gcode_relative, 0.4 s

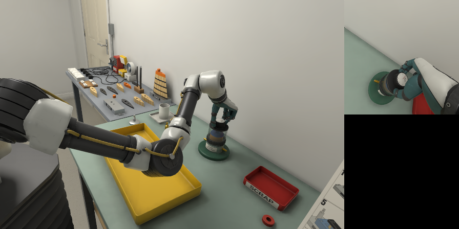R 513 -598 150, 1 0 -100, 76 -66 0, 50, tips 15 14 124, 24 79 125, 6 79 125, -9 40 66, -21 39 57. Base. Camera -242 -536 552, 87 16 -47, 22 -97 8

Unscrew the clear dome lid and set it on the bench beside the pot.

G91 G1 X0.5 Y-0.3 Z0.1 A0.1 B0.1 C-41.2 S49.6
M100 (little) -0.5 -0.1 1.4
